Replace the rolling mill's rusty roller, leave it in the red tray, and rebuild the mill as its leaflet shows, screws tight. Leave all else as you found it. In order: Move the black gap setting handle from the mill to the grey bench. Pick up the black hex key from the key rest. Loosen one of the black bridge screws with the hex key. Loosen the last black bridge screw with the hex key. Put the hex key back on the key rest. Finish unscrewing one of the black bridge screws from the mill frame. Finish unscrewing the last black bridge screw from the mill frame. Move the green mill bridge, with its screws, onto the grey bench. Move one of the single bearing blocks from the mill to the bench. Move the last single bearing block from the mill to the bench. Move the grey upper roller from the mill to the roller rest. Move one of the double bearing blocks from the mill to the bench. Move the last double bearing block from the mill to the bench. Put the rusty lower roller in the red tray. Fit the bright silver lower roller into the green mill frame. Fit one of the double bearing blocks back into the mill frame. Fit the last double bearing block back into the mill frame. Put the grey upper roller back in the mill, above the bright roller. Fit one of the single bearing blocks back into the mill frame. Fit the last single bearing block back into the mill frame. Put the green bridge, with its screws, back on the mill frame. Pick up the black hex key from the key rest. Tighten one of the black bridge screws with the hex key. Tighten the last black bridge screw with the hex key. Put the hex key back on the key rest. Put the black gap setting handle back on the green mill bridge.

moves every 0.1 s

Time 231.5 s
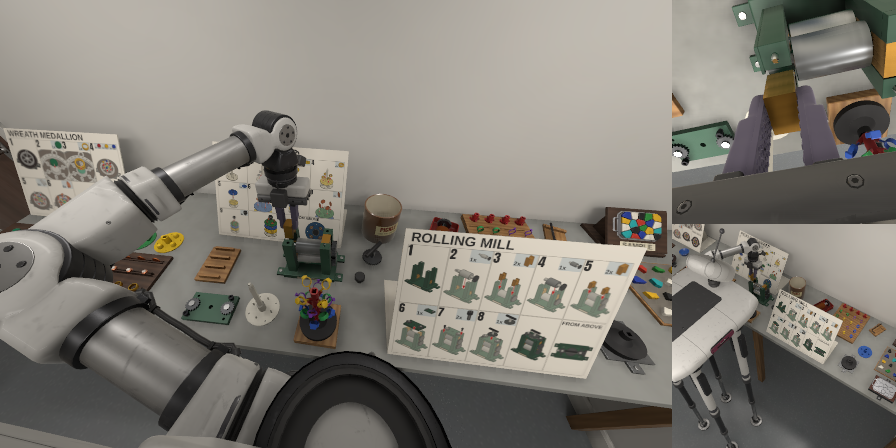C546 R470605347499599488599500489020e422553278 E509546

R500504500
R500502501
R500500502
R501499502501500500500
R501500501502500500500
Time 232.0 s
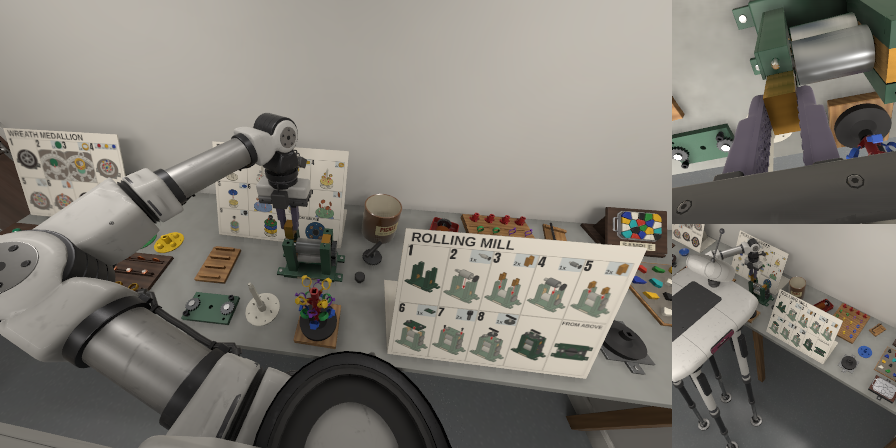C546 R470606348499599489599500488020e422553279 E509546

R500501501505500500500
R500503500507500499500
R499504499508500499500
R500503499508500499500
R500501500
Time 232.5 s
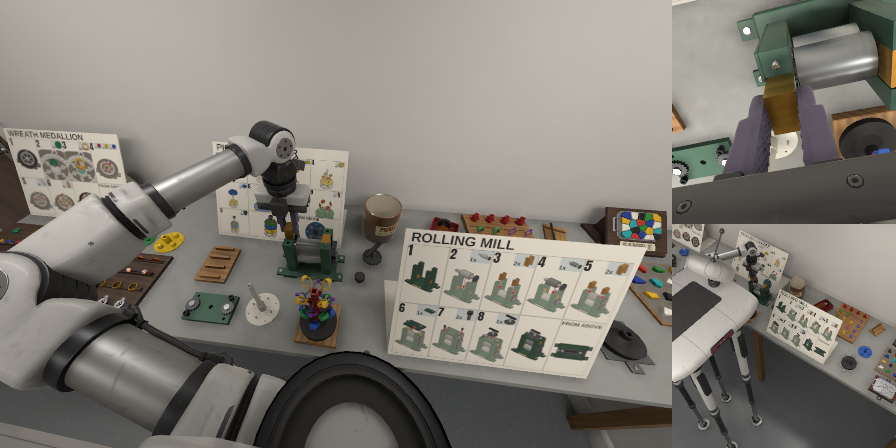C546 R470607347500600500599500488020e420555273 E509546

hold
hold
R499510500
R498519500
R498521500
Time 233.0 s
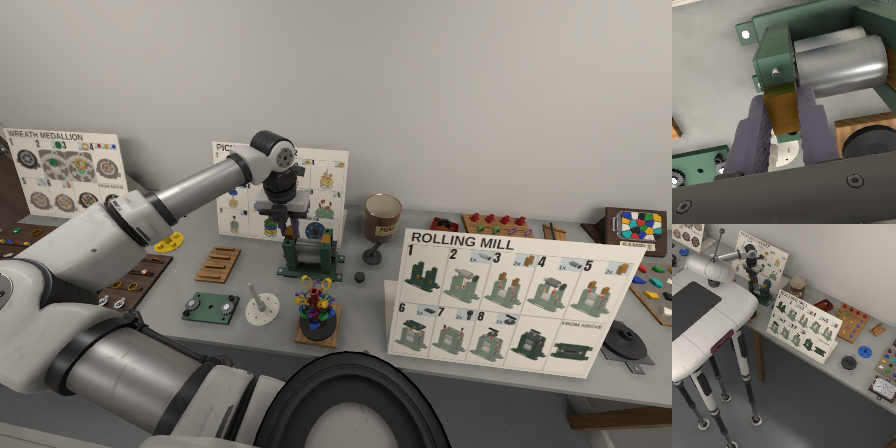C546 R470613347500600500599500488020e419557272 E509546

R500516500
R500509500
R500503500
hold
hold
R500501500500500500512
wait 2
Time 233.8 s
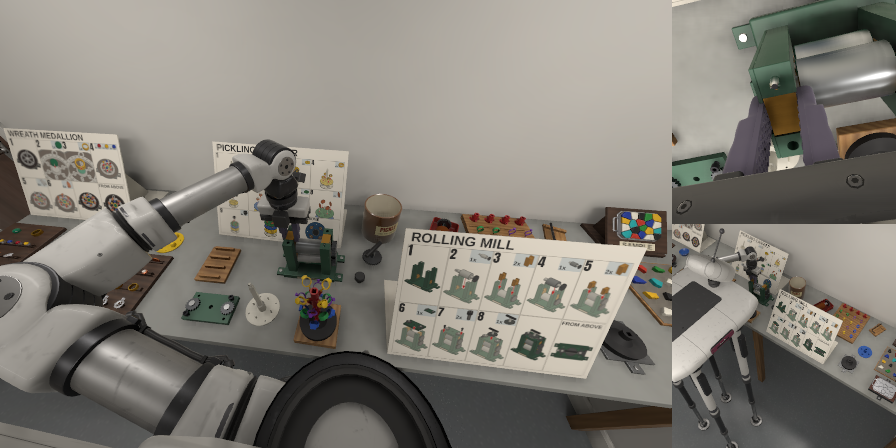C546 R470616347500600500599500488026e418559272 E509546

hold
hold
hold
R500492500
R500478500
R500465500
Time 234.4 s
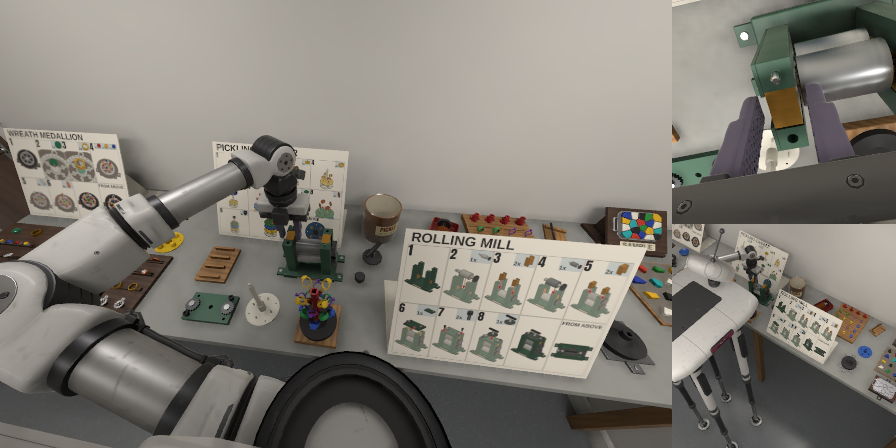C546 R470612347500600500599500488032e419557272 E509546

R500457500
R497461496500497500500
R493472491500492500500
R487487485500487500500
R483499481500484500500
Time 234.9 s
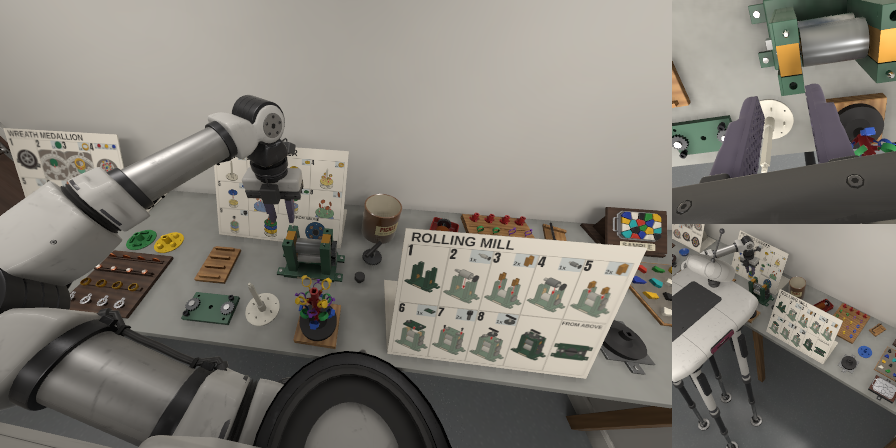C546 R467596344500600501600500499032e420549267 E509546

R486504483500486500500e493508480
R493503491500492500500e494517494
Re495521505
R499501500499499500540e495522507
R493503493499494500540e494524500
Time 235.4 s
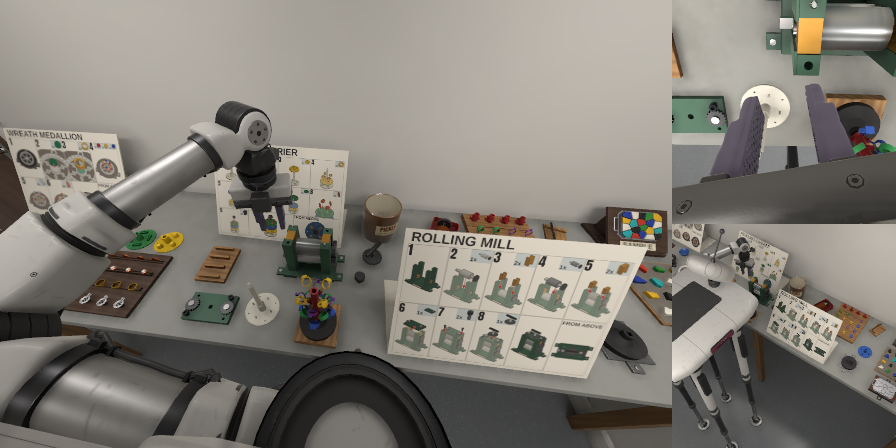C546 R463597339500600501599500513032e417556263 E509546

R486507484500486500540e493519484
R482509478500482500540
R481508477500481500540
R481508478500480500539
R481509478500480500500
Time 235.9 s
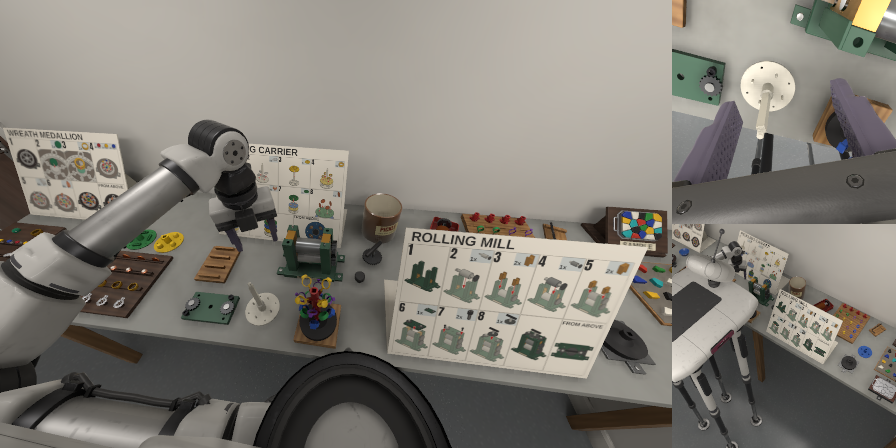C546 R454601329500600501591500542074e414562250 E509546

R481509479500481500500
R481509480500481500500
R480509483499481500500
R480509484499481500500
R478510486500480500500
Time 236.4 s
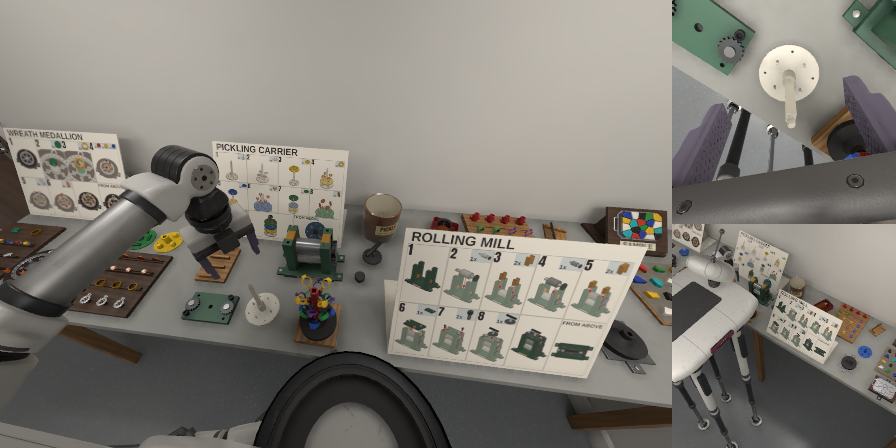C546 R444605319500600500570500571084e414564235 E509546

R477511486500480500500
R475512488500481500500
R474513491500481500500
R473514494500480500500e500519489
R473514496500480500500e498533496
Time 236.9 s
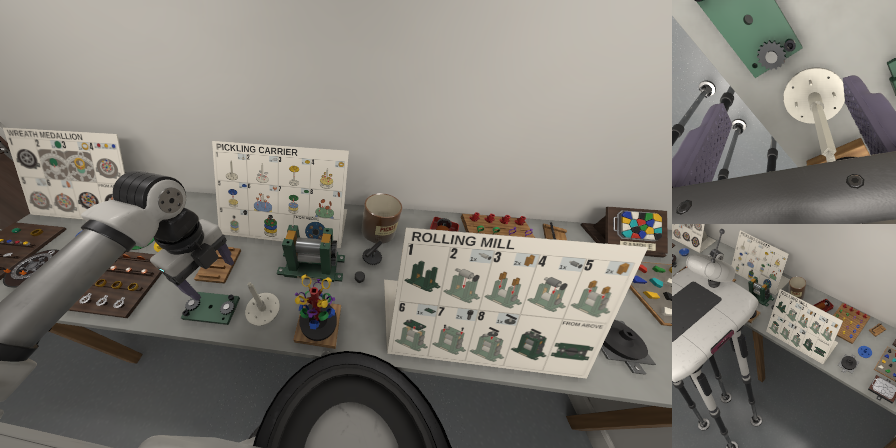C546 R431612313500600500540500592084e415568225 E509546

R473515496500481500500e497541499
R475516497500481500500e500543501
R480524498500485500500e502544501
R486535498500491501500e505547501
R492539499499496501500e507549502
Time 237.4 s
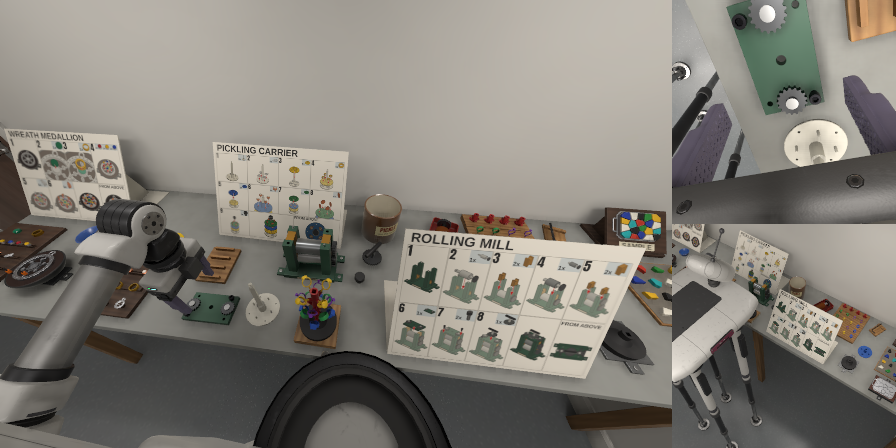C546 R420623312501600500514500599084e416593225 E509546

R497533500e507538502
R500521500e505522501
R500508500500500500500
R500501500
hold
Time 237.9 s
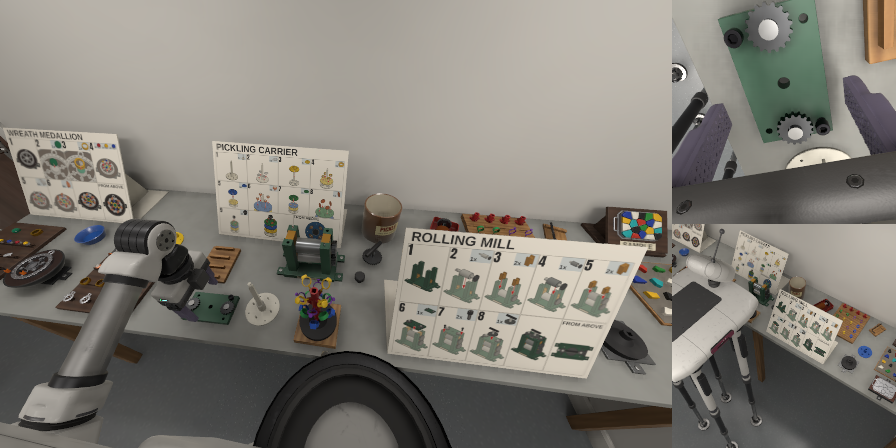C546 R419633312500600500511500599084e418603226 E509546

R500501500
R500509500e503511501
R500520500500499501500e508526502
R500526500e512534502
R500526501e513533503
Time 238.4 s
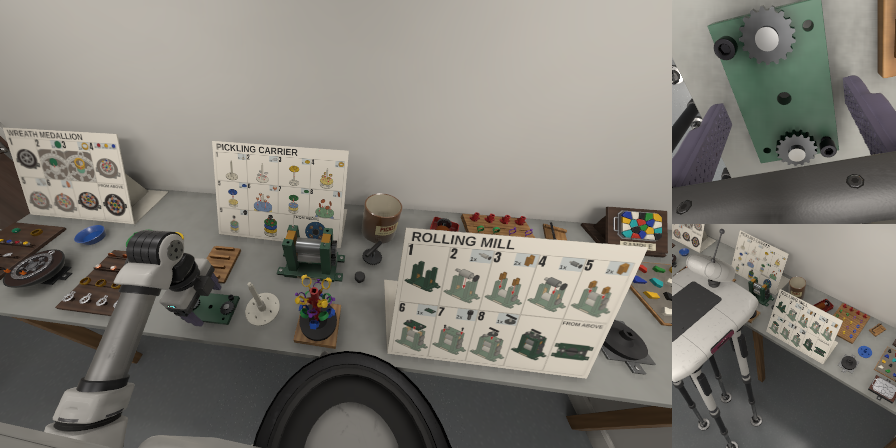C546 R419640312499600500511500599084e421611226 E509546

R500517500e509522502
R500507500
hold
R500500500500500500460
R500500500500500500460
R500500500500500500460
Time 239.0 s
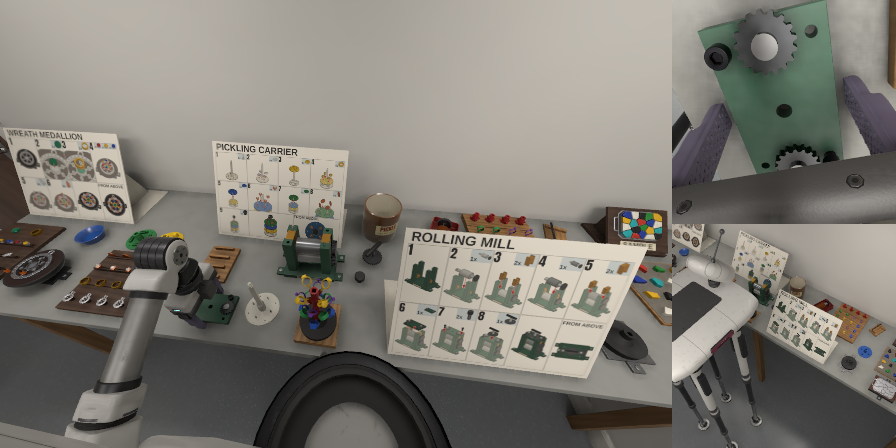C546 R419645312499600500511500599082e423617227 E509546

R500500500500500500460
R500500500500500500490
R500500500500500500490
R500500500500500500490
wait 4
R500486500e492481497
R501472501e485461495
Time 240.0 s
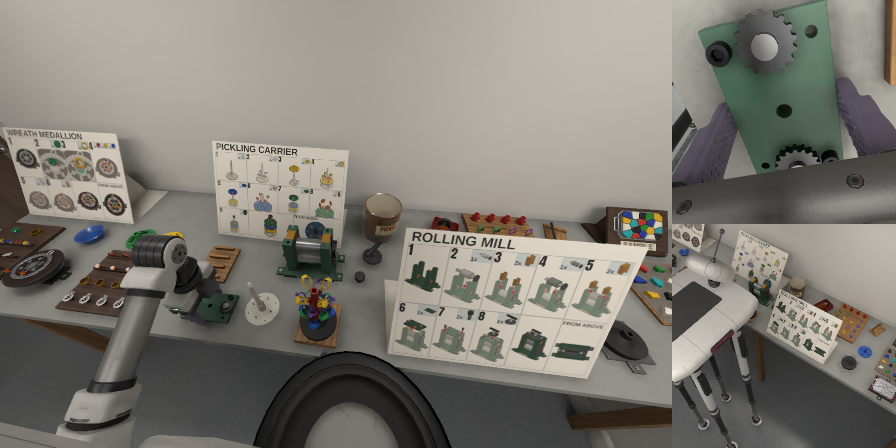C546 R419642312499600500511500599072e422614226 E509546

R502456501e481442495
R504446501e483439498
R505442502e487436499
R508443504501501500500e492427499
R515447509e497424502
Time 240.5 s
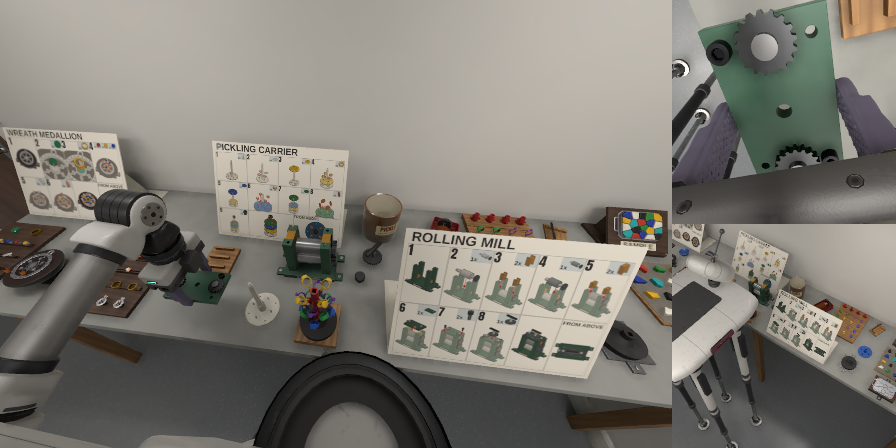C546 R422616313500600500511500599072e415582225 E509546

R525453513e502429509
R535465519e502449521
R542478522e500471529
R546489525
R548495525
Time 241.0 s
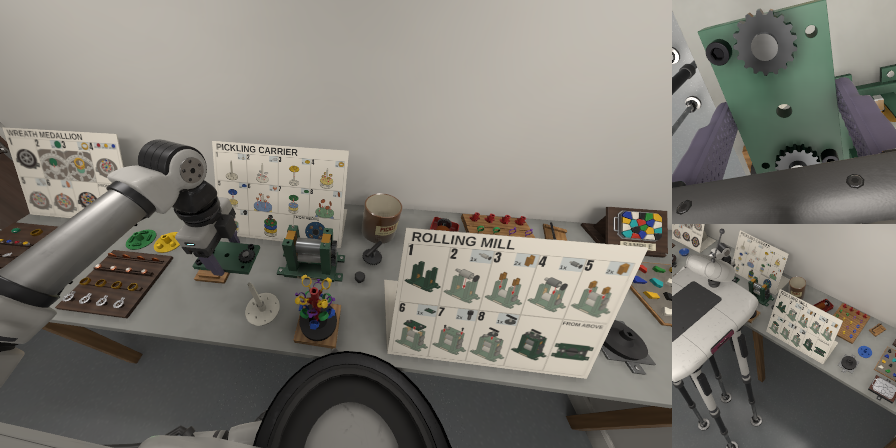C546 R442604324499600500511500599072e415560237 E509546

R548497525
R548497525500501500500
R547497525
R547497526
R547497525
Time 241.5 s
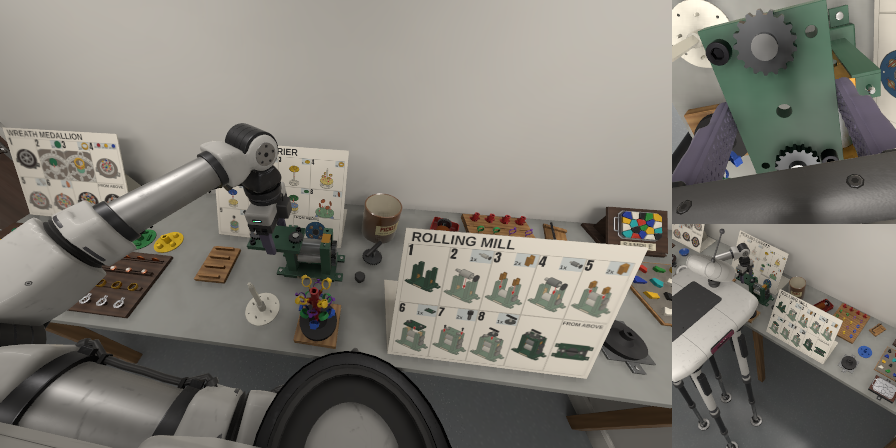C546 R467604338499600500511500599072e417554260 E509546

R545497524e512495545
R537497519e512498538
R528497514e510497527
R515497507e506497514
R505497502e502498504
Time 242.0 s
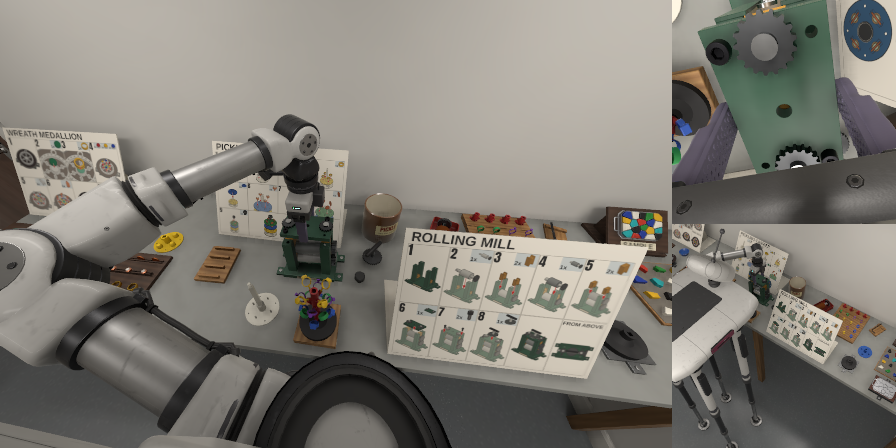C546 R482604345499600500512500599072e422551277 E509546

Re500500500
hold
hold
R500498500
R499503499
R498508499
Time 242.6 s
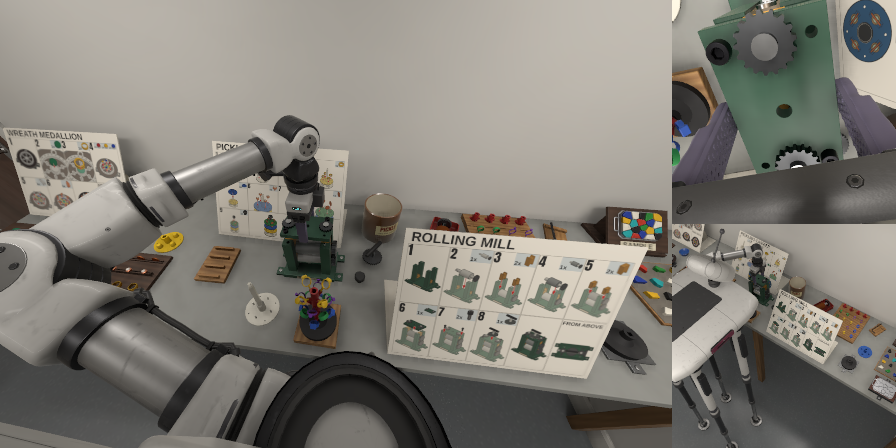C546 R482605345499600500512500599072e422552278 E509546

R499510499
R500508500
R500506500
R500505499
R500503500
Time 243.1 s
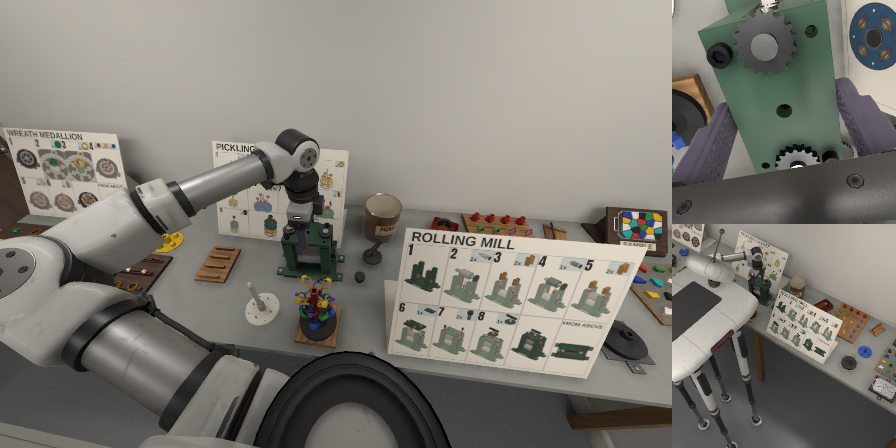C546 R481611345499600500512500599072e421554278 E509546

hold
hold
R500501500500500500512
hold
hold
hold
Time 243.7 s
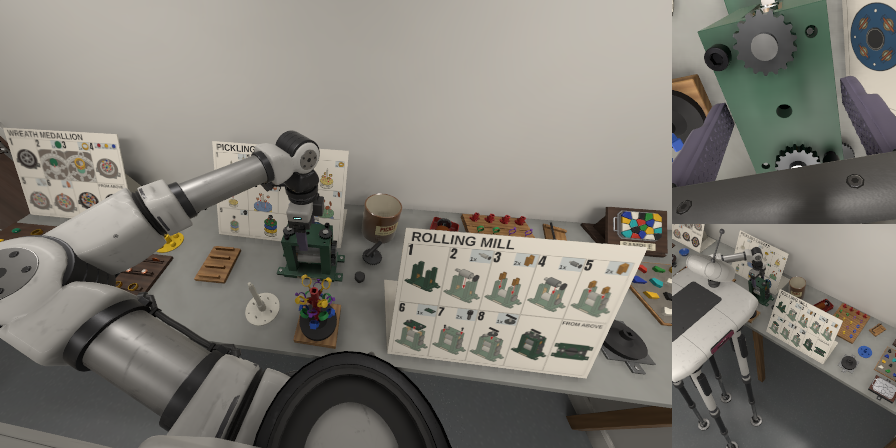C546 R481611345499600500512500599084e422555278 E509546

R500498500
R500487500
R500475500500501500500
R500471500500506500500
R501472500500511500500
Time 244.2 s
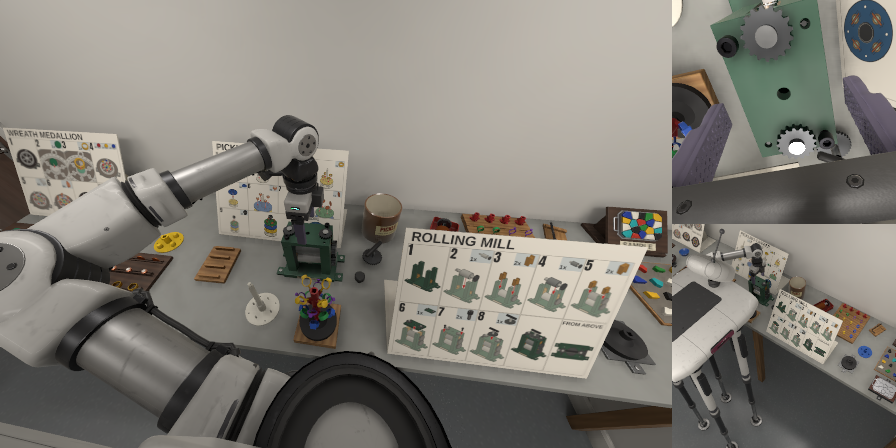C546 R481603346499600500515500599084e422551278 E509546

R501475501500515499500
R502478502500516499460
R501482502500514500460
R501487501500514500460
R501493500500525500500
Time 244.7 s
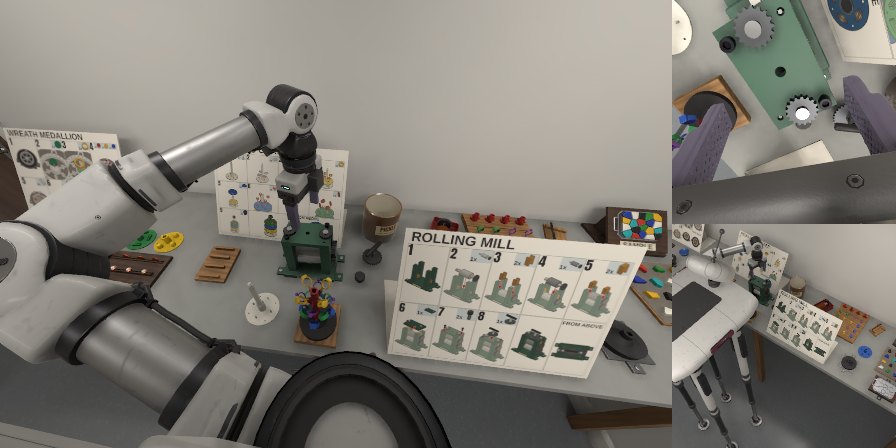C546 R482592346500600500541500591083e424549279 E509546

R501498501500539500500
R500500501500546500460e499505502
R500501500500547500464
R499500499500548501500e501496499
R500500500500548500500e501496499
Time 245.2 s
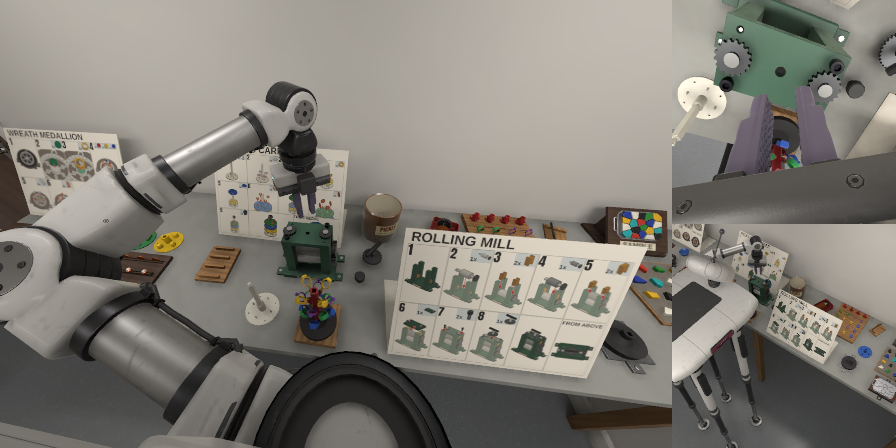C546 R482592346500600500594500535018e423552280 E509546

R500500500500548500500e500499499
R500500500500548500500e500500500
R500500500500547500500
R500500500500547500500e499502500
R500500500501548500500e500499499
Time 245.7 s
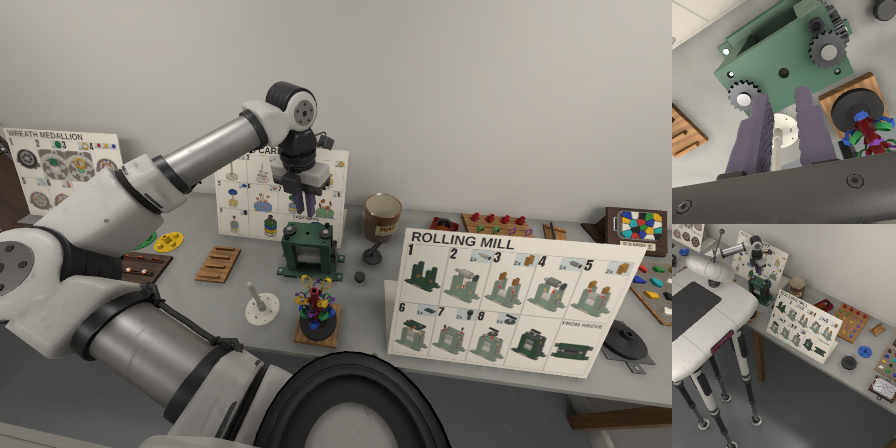C546 R482592346501600500587499451018e423553280 E509546

R500500500501548501500e500501500
R500500500500548500500e501498500
R500500500500548500500
R499499500500548500500e500498499
R500500500500544500500e501496499
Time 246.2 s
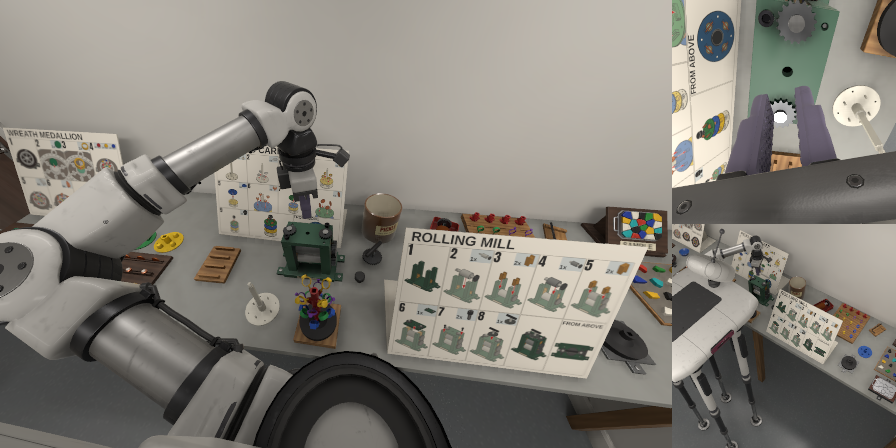C546 R482592346501600500517500402018e423553280 E509546

R500500500500528501500
hold
R500500500500502500500
hold
hold
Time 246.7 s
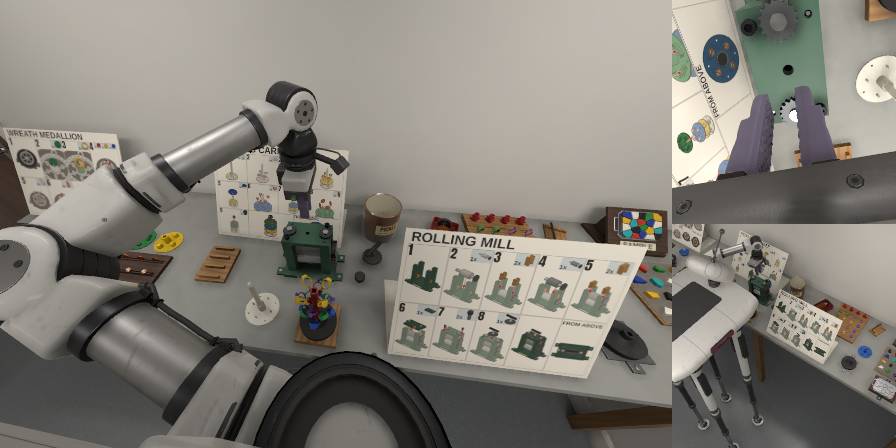C546 R482592346500600500492500400018e423552280 E509546

hold
B500497500
B500492500
B501486500
B501481500
B501477500
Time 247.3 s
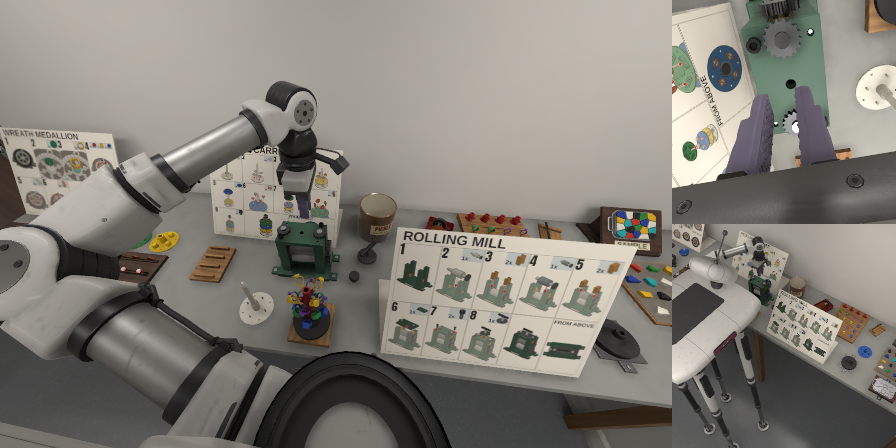C546 R482592346500600500492500400018e423552280 E509546

B501472500
B502468500
B502464500
B502461499
B502459499
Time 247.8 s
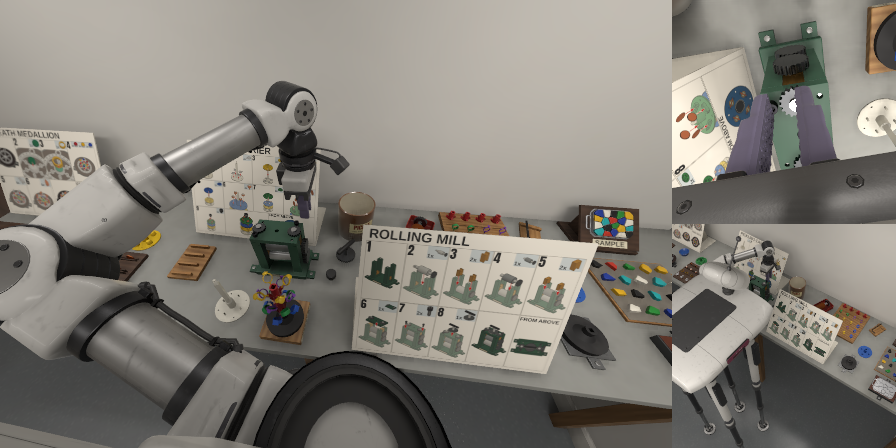C546 R482592346500600500492500400018e423552280 E509546

B502458500
B502457500
B502456500
B503457500
B503458500
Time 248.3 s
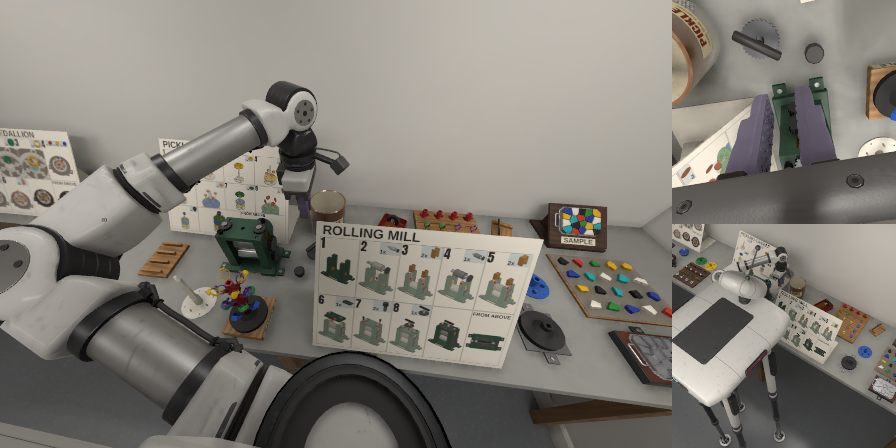C546 R482592346500600500492500400018e423552280 E509546

B502460500
B501462500
B501466500
B502469499
B502474499
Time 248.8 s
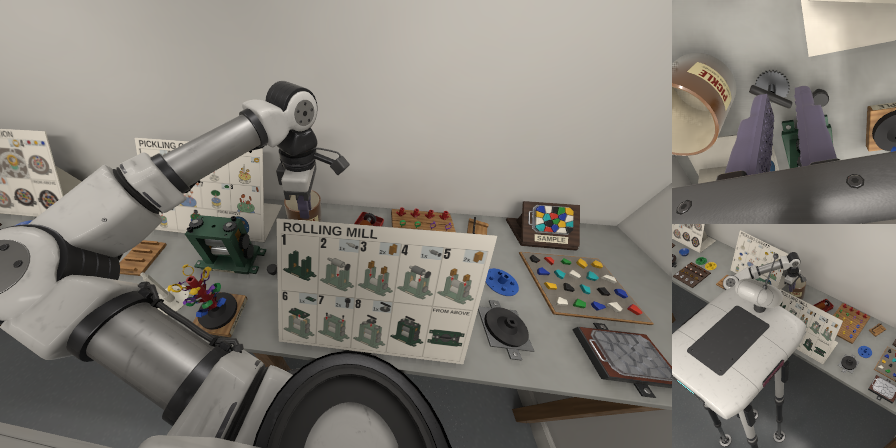C546 R482592346500600500492500400018e423552280 E509546

B501478500
B501484500
B501489500
B500494500
hold
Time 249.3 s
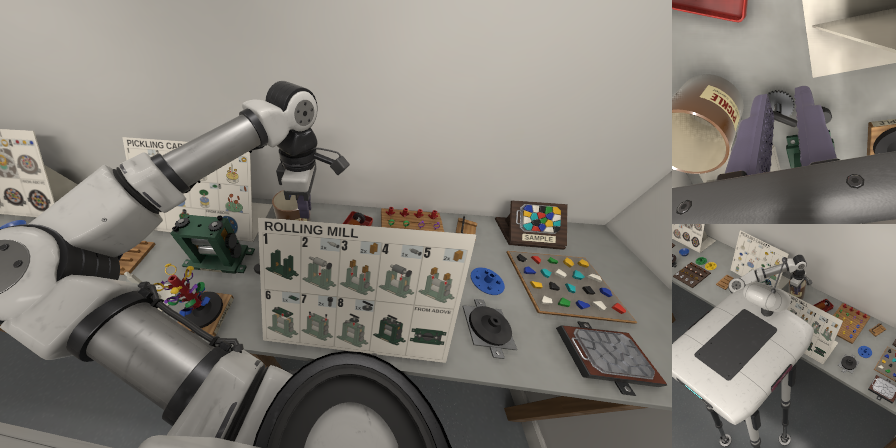C546 R482592346500600500492500400018e423552280 E509546

hold
hold
hold
hold
hold
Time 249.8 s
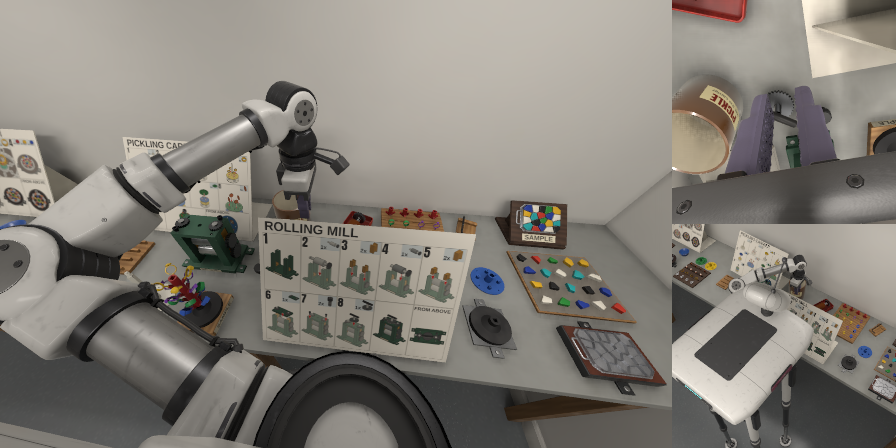C546 R482592346500600500492500400018e423552280 E509546

R502500500500501500500
R511501503500505500500
R521501506500509500500
R532501508500514500500
R538501510500517500500
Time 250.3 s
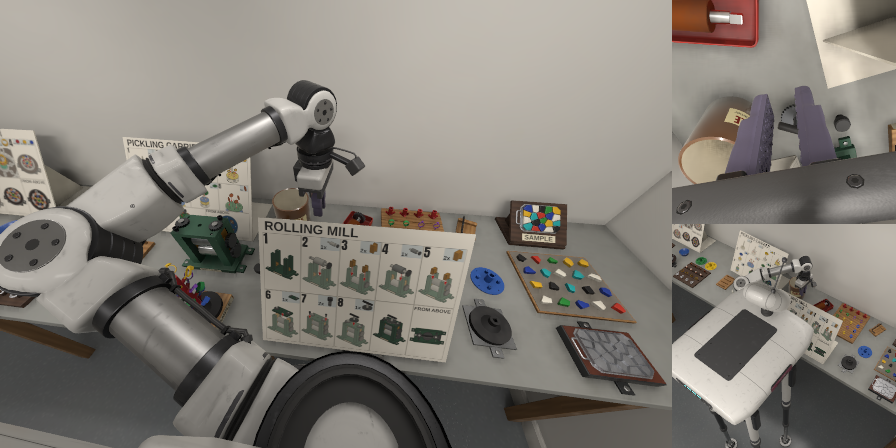C546 R492592349500600500477500403018e426552287 E509546

R541502511500519500500
R542502511500519500500
R542501511500519500500
R542501510500519500500
R542502510501519500500
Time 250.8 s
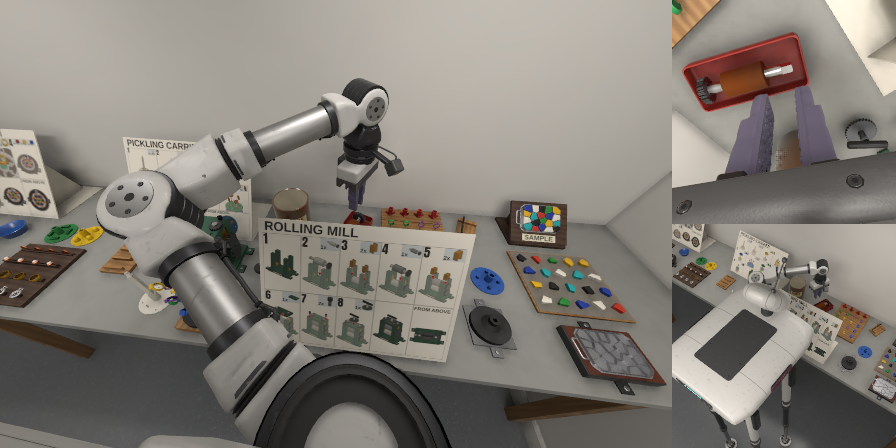C546 R514593355500600499445499417018e439552304 E509546

R542502511501519500500
R542501511500518499500
R542501510500518499500
R541502510500519500500
R541502511500519500500
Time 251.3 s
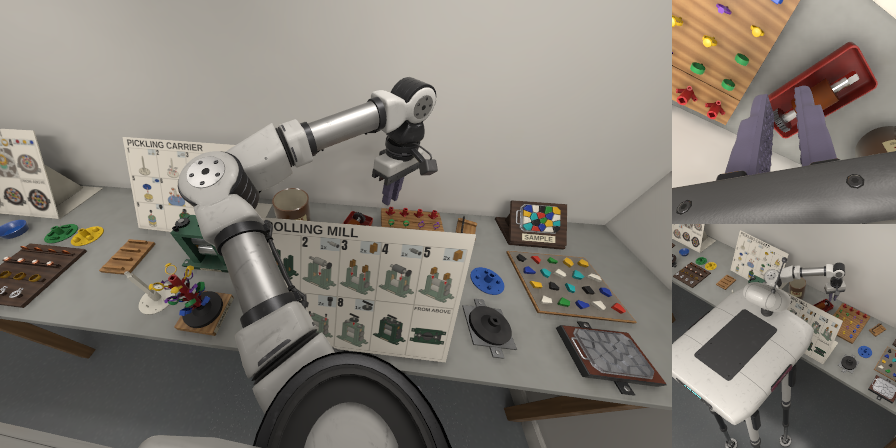C546 R536594360500600499420499440018e456553319 E509546

R542502511500519500500
R542502511501519500500
R542501510501519499500
R542501510500518499500
R541502511500518500500
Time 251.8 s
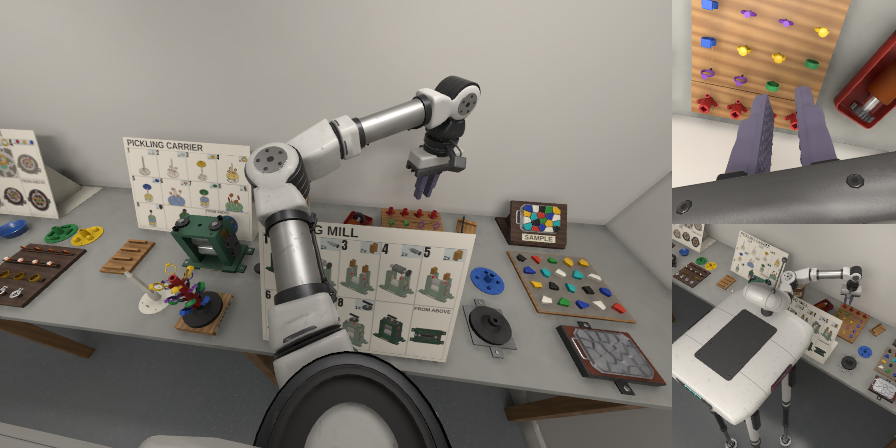C546 R559594366500600499404500471018e476554329 E509546

R542502511501519500500
R542502511501519500500
R542502510500519499500
R542502510500519499500
R541502511501518500500
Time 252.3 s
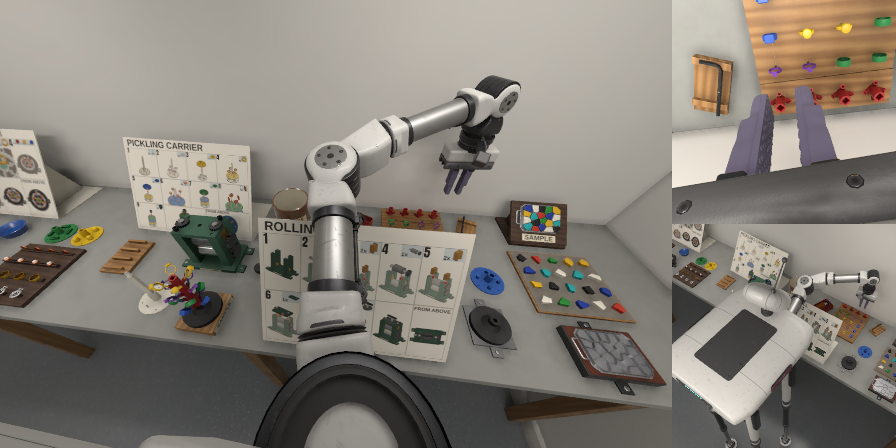C546 R581595372500600499400500506018e499556333 E509546

R541501511501518500500
R542501511501519500500
R541502510500519499500
R540502510500518499500
R533502509501514500500
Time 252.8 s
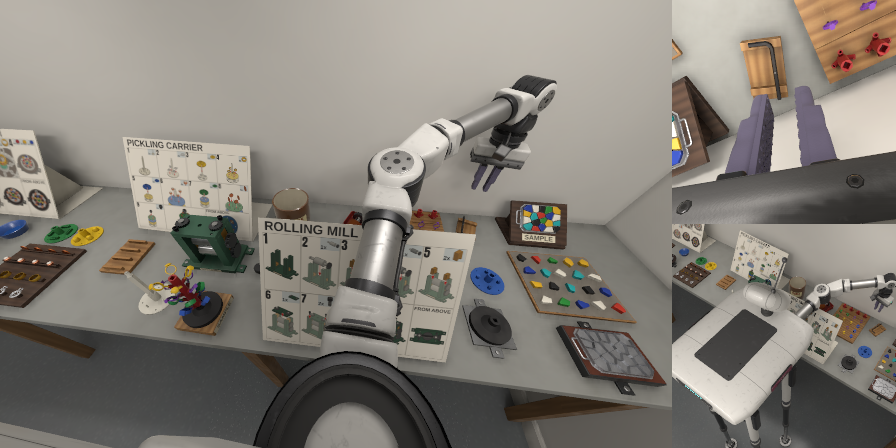C546 R602596377500600499408500538018e525557331 E509546

R525501506501511500500
R513500504
R504500502
hold
hold
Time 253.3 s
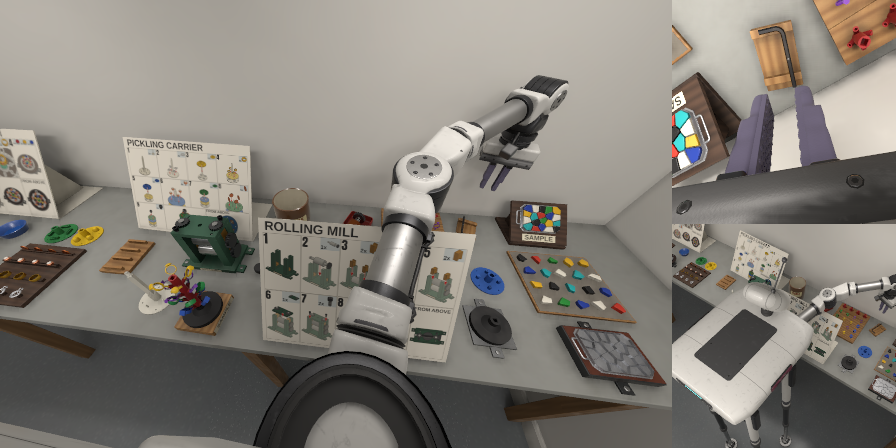C546 R607596379500600500411500545018e535557327 E509546

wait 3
R499499500
hold
hold
R500500500500501500500
hold
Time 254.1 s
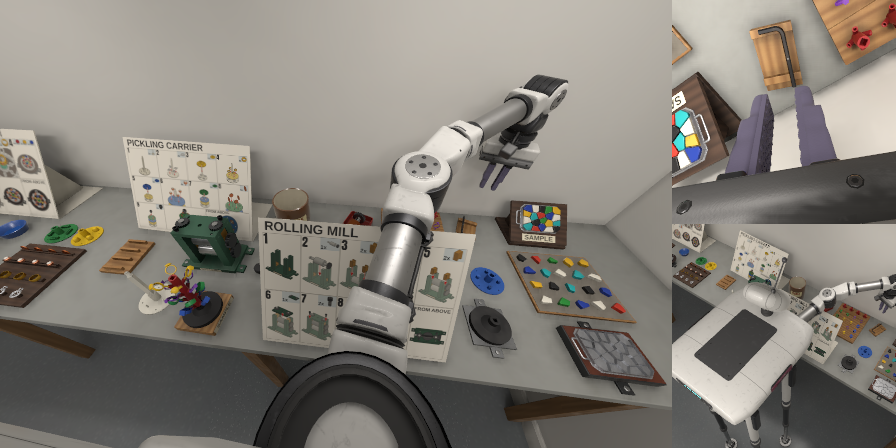C546 R607596379500600500410500545018e535557328 E509546

hold
Re499490498
Re499483496
R500500500e499481494
Re501483494
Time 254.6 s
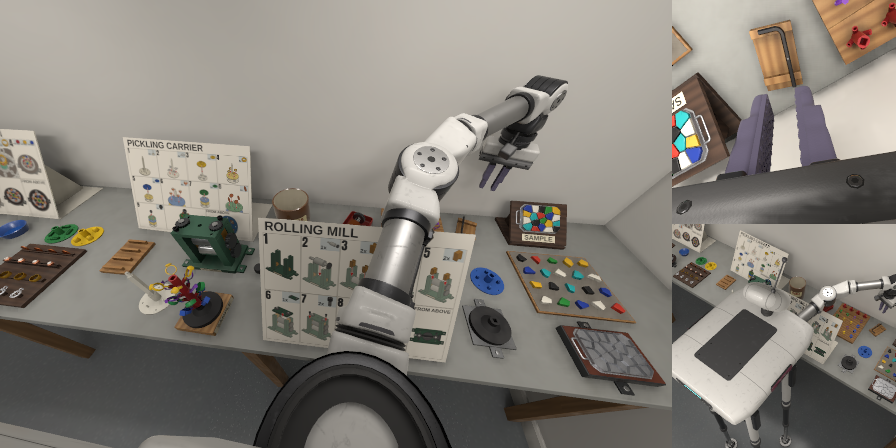C546 R607596379500600500411500545018e535552326 E509546

R501500500e502484493
Re504484492
Re504485492
R500500499e504486492
Re505487492
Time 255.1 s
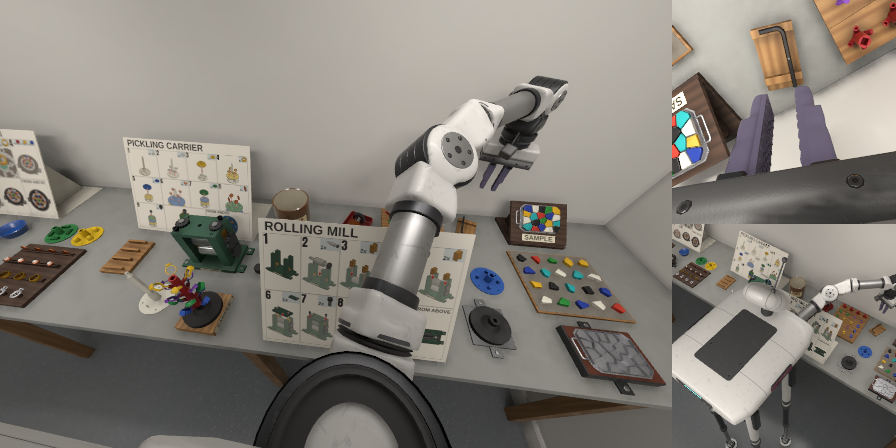C546 R607596379500600500411500545018e536544322 E509546

Re507488491
Re508488490
hold
hold
hold
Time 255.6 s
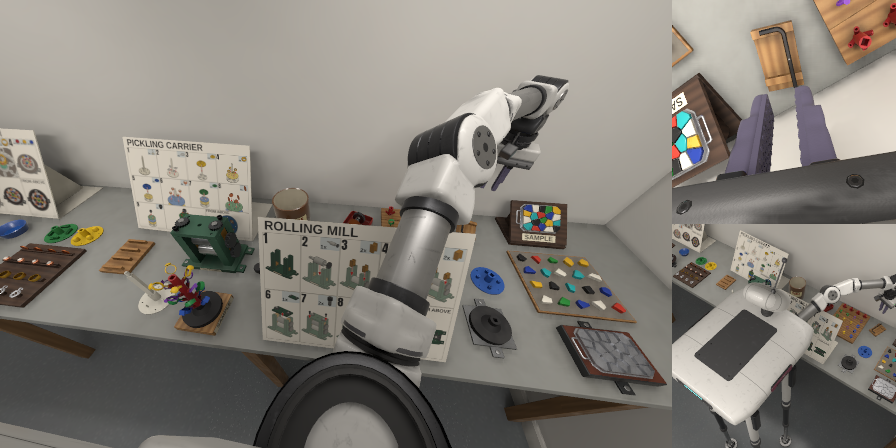C546 R607596379500600500411500545018e539539319 E509546

R500514500
R501528500e493511510
R501542501e489521515
R500549501e488528518
R500552500e488533517
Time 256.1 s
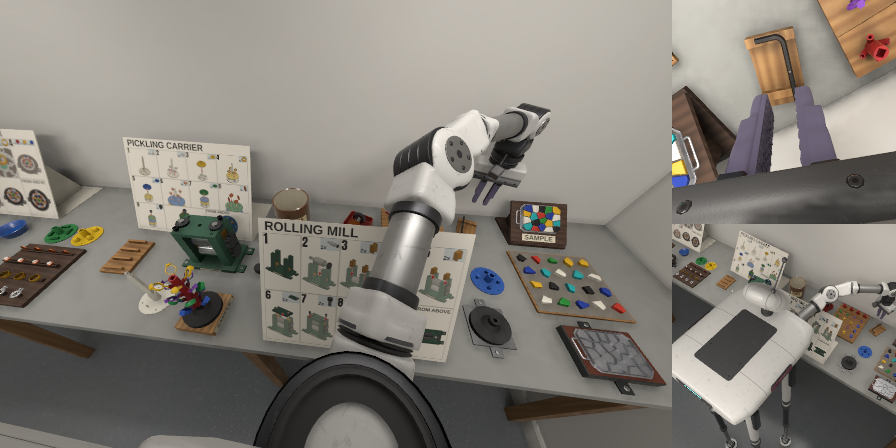C546 R607612379500600500411500545018e535547324 E509546

R501549500e492532514
R500542500
R500531501
R500516501
R500506500
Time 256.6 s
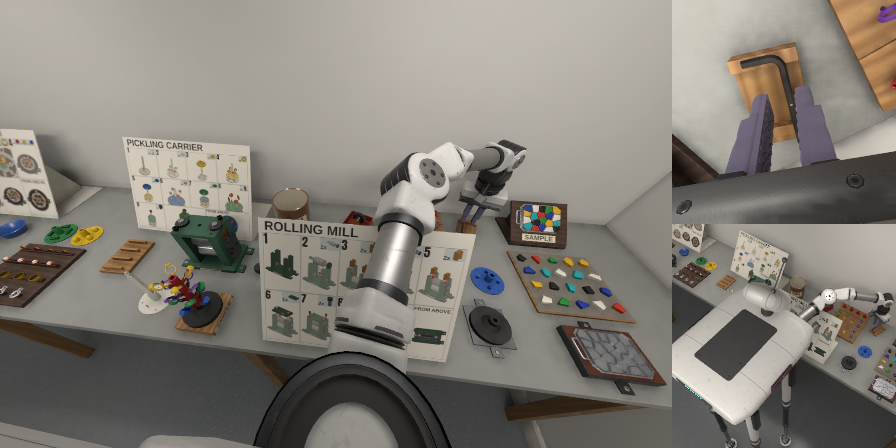C546 R607631379500600500411500545018e533558328 E509546

hold
hold
hold
Re503493497
R501500499e506489495
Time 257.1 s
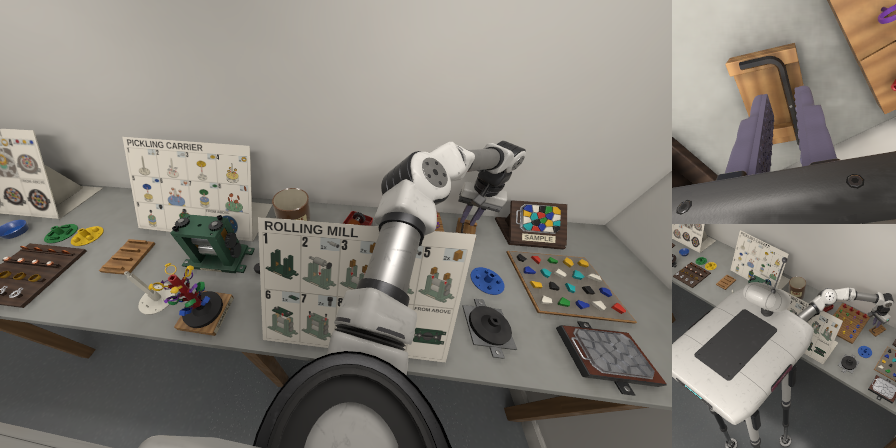C546 R607631379500600500411500545018e534558328 E509546

Re508488494
Re508488493
hold
hold
hold
